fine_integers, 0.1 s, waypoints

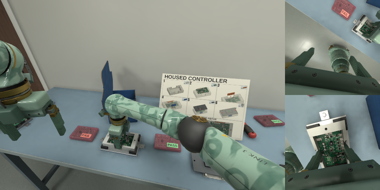R 572 33 29, 0 0 -100, 94 -33 0, 68. L 456 242 242, 0 0 -100, 0 -100 0, 110. Base. Head -8 32. Camera 180 -13 515, 84 -12 -53, -14 -99 0
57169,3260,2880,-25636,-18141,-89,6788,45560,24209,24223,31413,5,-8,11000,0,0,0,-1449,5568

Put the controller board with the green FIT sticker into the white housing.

57144,3185,2774,-25670,-18185,9,5798,45550,24175,24231,31413,12,-1,11000,16,-6,4,-1449,5568
